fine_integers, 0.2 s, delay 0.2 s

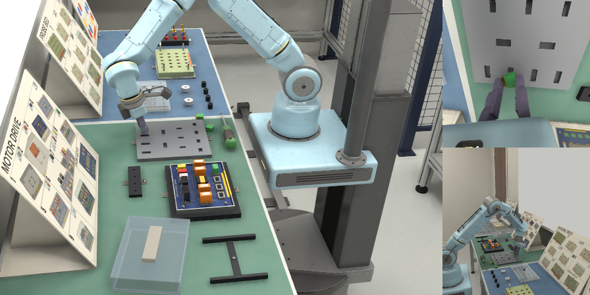R 528 97 44, -27 -7 -96, -27 96 0, 22. Base. Camera 562 1447 852, -16 -82 -54, -99 16 4
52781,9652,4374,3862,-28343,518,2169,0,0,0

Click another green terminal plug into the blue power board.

49373,11532,4430,9461,-27069,1366,0,-2,3,0
